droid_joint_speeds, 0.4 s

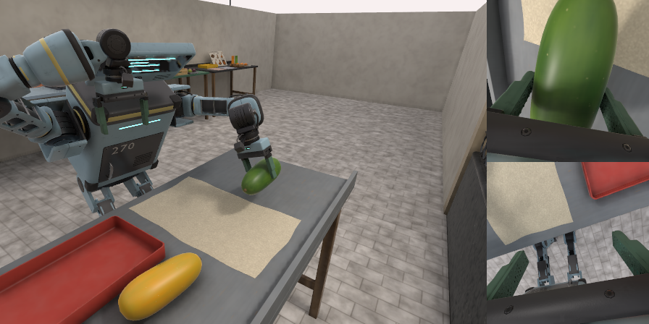R joints 159 39 -85 107 -53 107 -105, 399 -167 304, 0 0 -100, 0 -100 0, 110. L joints 127 25 -84 83 71 -93 -30, 651 150 117, 35 12 -93, -93 -4 -36, 82. Torso joints 325. Base. Camera 1122 -524 541, -58 70 -42, 76 65 3

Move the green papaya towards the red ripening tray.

[0.01, -0.01, 0.01, -0.01, 0.01, 0.01, 0.00, 0.00, 0.02, -0.49, -0.02, -0.03, -0.01, -0.16, 0.52, 0.35, -0.006, 0.000, 0.000, 0.000]
